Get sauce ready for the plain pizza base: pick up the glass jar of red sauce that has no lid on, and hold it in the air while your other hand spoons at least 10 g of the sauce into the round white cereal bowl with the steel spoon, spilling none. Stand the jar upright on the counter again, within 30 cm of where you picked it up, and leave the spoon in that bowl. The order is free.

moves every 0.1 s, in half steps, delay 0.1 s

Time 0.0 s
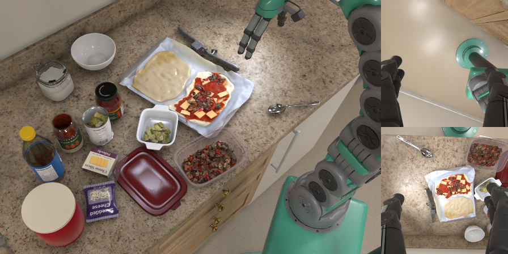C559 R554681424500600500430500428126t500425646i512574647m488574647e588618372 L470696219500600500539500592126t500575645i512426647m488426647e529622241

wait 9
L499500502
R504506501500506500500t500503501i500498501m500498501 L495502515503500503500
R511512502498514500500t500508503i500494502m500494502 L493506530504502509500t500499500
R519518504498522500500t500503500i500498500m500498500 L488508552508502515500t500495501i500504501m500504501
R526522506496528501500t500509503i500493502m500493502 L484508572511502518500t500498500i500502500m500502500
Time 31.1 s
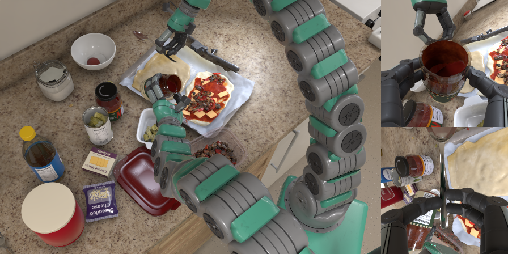C559 R495728451459585469557551565003t500488630i512508631m488509631e558647421 L492728420492518598573568493060t500539645i512463646m488461646e515666316

R599476466516486480500t500503498m500497498 L500500502500500502500
R595480459512486481500 L504502509503500505500
R592482453510488481500 L509504519506500509500
R591484449508490482500e509474420 L511508528507500513500
R590482447508490482500 L514508534508500517500
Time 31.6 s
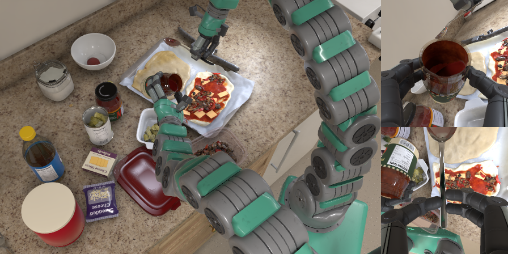C559 R521723440477595477556532577003t500488630i512508631m488508630e564637399 L493729422492515599570572495060t500539645i512463646m488461646e517669321

R590486446506490480500 L515510536511500518500
R589484442506490482500 L515512536511500518500
R581482442504490481500 L515510536510500516500
R564482439501492479500 L517508535510500516500
R521484441497492478500 L513510530510500514500
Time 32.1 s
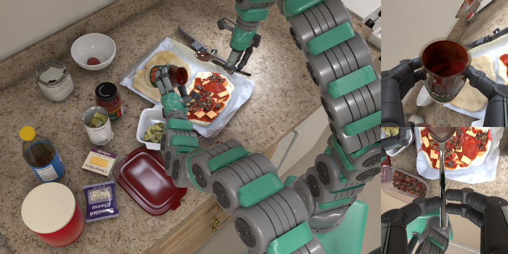C559 R545718426495598483554517583003t500488630i512508631m488508630e566633378 L497731432491505599558582501060t500539645i512463646m488461646e523677333

R479484447493492479500 L510508522507498513500
R457490457489494480500 L505504513504498507500
R452496470488496486500e465506519
R458500487492496492500e486498534
R468506504495498495500e495498538
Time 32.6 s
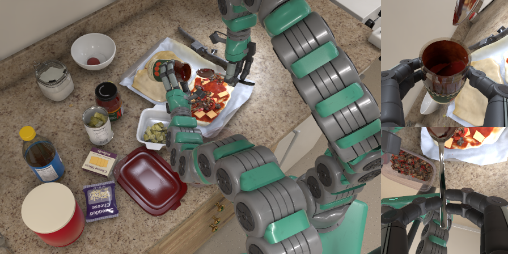C559 R539715415512597478552513584003t500488630i512508631m488508630e557634376 L499733436490500599552585505060t500539645i512463646m488461646e525680337

R483508506e498500527 L500498500
hold
hold
hold
hold
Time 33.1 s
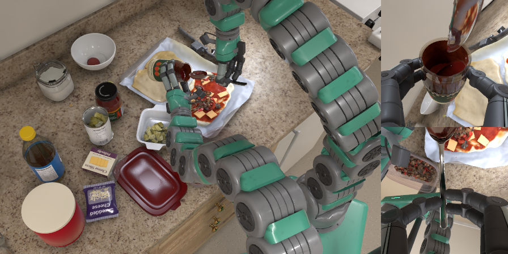C559 R536716416514596476552514584003t500488630i512508631m488508630e556634380 L499733437490500599552585505060t500539645i512463646m488461646e525680337

hold
hold
hold
hold
hold
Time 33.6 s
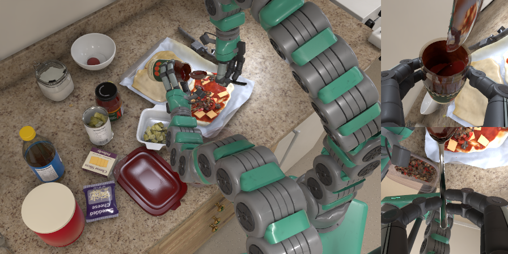C559 R536716416514596476552514584003t500488630i512508631m488508630e556634380 L499733436490500599552585505060t500539645i512463646m488461646e525680337

hold
hold
hold
hold
hold
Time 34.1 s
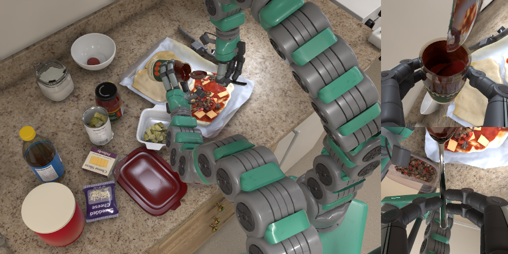C559 R536716416514596476552514584003t500488630i512508631m488508630e556634380 L499733436490500599552585505060t500539645i512463646m488461646e525680337

hold
R487506507
R475514514498500499500
R464520521
R459524524
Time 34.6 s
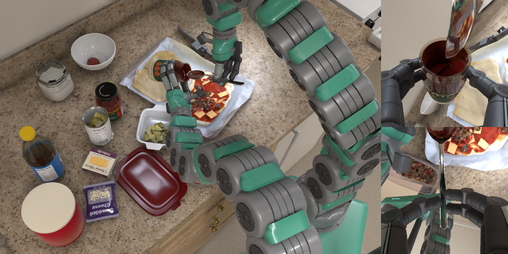C559 R533718418515596475552514584003t500488630i512508631m488508630e553636384 L499733436490500599552585505060t500539645i512463646m488461646e525680337

R460524522
R466522521500500500500
R468522520
R466522521
R465522519
